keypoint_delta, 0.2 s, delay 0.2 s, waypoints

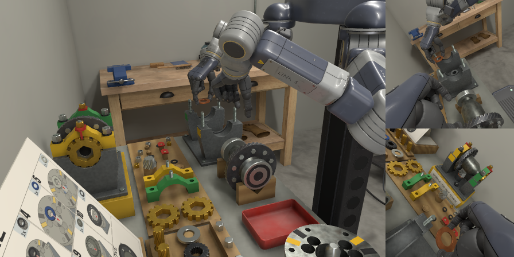R 21 310 986, -1 100 0, -80 -1 -60, 24, tips 15 20 124, 14 73 126, 6 45 63, -10 42 56, -22 42 51. L 111 251 712, 23 96 14, 31 7 -95, 25, tips 15 -19 125, 15 -74 125, 7 -43 74, -10 -40 66, -21 -39 59. Base. Camera 505, -2 39 92, 100 5 0

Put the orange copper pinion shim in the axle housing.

R523583535493500490513501513t501515497i502484497m500500500r500500500l501500500 L499500499499499505502500497t500500500i500500500m500500500r500500500l500500500 B500500500
